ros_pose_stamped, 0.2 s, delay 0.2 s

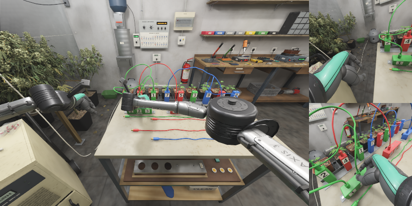R 664 93 84, 59 37 -72, 53 -85 -1, 2, tips 15 35 124, 16 59 125, 6 45 62, -10 43 56, -22 42 50. L 544 298 129, 29 -24 -93, -84 -52 -13, 13, tips 15 -27 124, 15 -66 125, 6 -43 74, -10 -40 66, -21 -39 60. Base. Head 0 28. Camera 148 0 450, 81 0 -58, 0 -100 0
right_pose: {position: {x: 0.6639, y: 0.0935, z: 0.0840}, orientation: {x: -0.893, y: -0.253, z: -0.357, w: 0.104}}
right_gripper: {position: 0.0017}
right_thumb: {thumb_x: 0.0148, thumb_y: 0.0354, thumb_z: 0.1241}
right_index: {index_x: 0.0160, index_y: 0.0589, index_z: 0.1247}
right_middle: {middle_x: 0.0064, middle_y: 0.0453, middle_z: 0.0624}
right_ring: {ring_x: -0.0101, ring_y: 0.0434, ring_z: 0.0555}
right_little: {little_x: -0.0222, little_y: 0.0420, little_z: 0.0504}
left_pose: {position: {x: 0.5435, y: 0.2982, z: 0.1288}, orientation: {x: 0.852, y: -0.488, z: 0.189, w: 0.035}}
left_gripper: {position: 0.0125}
left_thumb: {thumb_x: 0.0151, thumb_y: -0.0273, thumb_z: 0.1240}
left_index: {index_x: 0.0152, index_y: -0.0661, index_z: 0.1250}
left_middle: {middle_x: 0.0062, middle_y: -0.0434, middle_z: 0.0742}
left_ring: {ring_x: -0.0098, ring_y: -0.0403, ring_z: 0.0660}
left_little: {little_x: -0.0214, little_y: -0.0391, little_z: 0.0597}
base: {forward: 0.0000, left: 0.0000, turn_left: 0.000}
head: {pan: -0.001, tilt: 0.492}

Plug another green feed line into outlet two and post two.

right_pose: {position: {x: 0.6668, y: 0.0934, z: 0.0794}, orientation: {x: -0.893, y: -0.253, z: -0.357, w: 0.104}}
right_gripper: {position: 0.0000}
right_thumb: {thumb_x: 0.0163, thumb_y: 0.0481, thumb_z: 0.1201}
right_index: {index_x: 0.0178, index_y: 0.0476, index_z: 0.1206}
right_middle: {middle_x: 0.0063, middle_y: 0.0448, middle_z: 0.0627}
right_ring: {ring_x: -0.0103, ring_y: 0.0436, ring_z: 0.0554}
right_little: {little_x: -0.0214, little_y: 0.0412, little_z: 0.0511}
left_pose: {position: {x: 0.5434, y: 0.2982, z: 0.1288}, orientation: {x: 0.852, y: -0.488, z: 0.189, w: 0.035}}
left_gripper: {position: 0.0129}
left_thumb: {thumb_x: 0.0154, thumb_y: -0.0267, thumb_z: 0.1241}
left_index: {index_x: 0.0147, index_y: -0.0664, index_z: 0.1249}
left_middle: {middle_x: 0.0065, middle_y: -0.0437, middle_z: 0.0742}
left_ring: {ring_x: -0.0099, ring_y: -0.0406, ring_z: 0.0654}
left_little: {little_x: -0.0211, little_y: -0.0394, little_z: 0.0592}
base: {forward: 0.0000, left: -0.0001, turn_left: 0.000}
